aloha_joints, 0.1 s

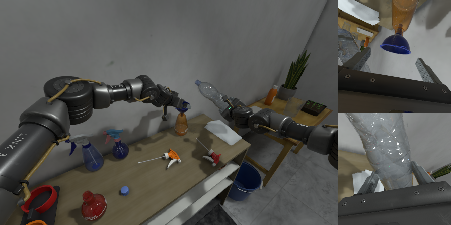R joints 84 30 -101 71 -6 -37 -131, 849 -244 214, 96 5 -29, 26 -57 78, 77. L joints 98 10 -109 63 -29 -10 -64, 804 16 235, 71 -40 -58, 49 87 0, 110. Torso joints 674. Camera 132 6 630, 83 8 -56, 10 -100 0
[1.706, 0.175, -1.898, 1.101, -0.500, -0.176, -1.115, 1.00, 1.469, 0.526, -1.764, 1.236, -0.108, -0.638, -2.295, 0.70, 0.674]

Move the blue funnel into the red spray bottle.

[1.708, 0.182, -1.897, 1.116, -0.500, -0.184, -1.112, 1.00, 1.472, 0.529, -1.768, 1.248, -0.097, -0.649, -2.303, 0.64, 0.674]
